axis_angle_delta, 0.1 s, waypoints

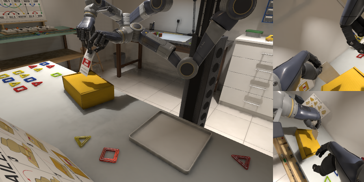R 490 -297 992, 4 4 -100, 74 67 5, 31, tips 15 24 125, 23 70 126, 6 70 126, -10 40 66, -22 39 60. L 548 -134 1002, 71 2 -71, -71 -2 -71, 0, tips 15 -44 123, 22 -53 125, 7 -52 125, -10 -43 56, -22 -42 51. Base. Camera 831 578 1209, -53 -71 -47, -81 59 3

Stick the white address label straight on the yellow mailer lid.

right position: -0.1 0.6 0.2; rotation: 0.67 -0.37 0.64 0.6; gripper: 3.1; thumb: 0.0 0.0 0.0; index: 0.0 -0.1 -0.1; middle: 0.0 0.0 -0.1; ring: 0.0 0.0 -0.1; little: 0.0 0.0 -0.1
left position: -0.1 0.6 0.0; rotation: -0.98 -0.18 0.10 0.2; thumb: 0.3 -2.8 -1.5; index: -0.3 1.9 -1.0; middle: -0.2 1.5 -1.0; ring: 0.0 0.1 0.0; little: 0.1 0.0 0.0
base: 0.9 -3.0 0.1
